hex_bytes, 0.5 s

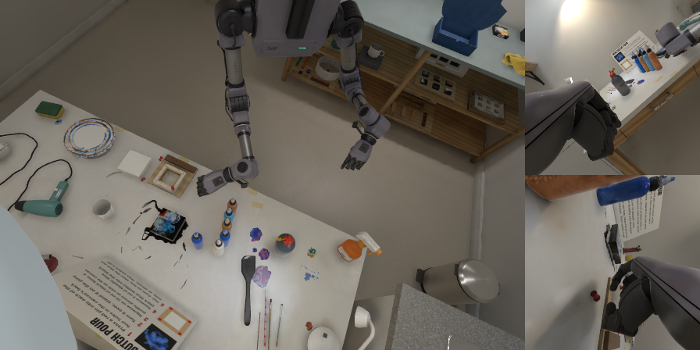R -103 1131 520, -61 71 35, -61 -15 -78, 10, tips 16 29 108, 22 64 109, 5 43 75, -11 40 66, -27 38 60. L 499 1010 589, -22 92 -31, 52 38 76, 0, tips 21 -44 80, 20 -47 124, 5 -44 74, -11 -40 66, -27 -38 60. Base. Camera 1914, 13 88 46, 99 -14 0

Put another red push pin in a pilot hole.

8877E888E800800800E3C800800800800800800800800800800800800800800800800800800800800800FFF800800800800800800800800800800800800800800800800800800
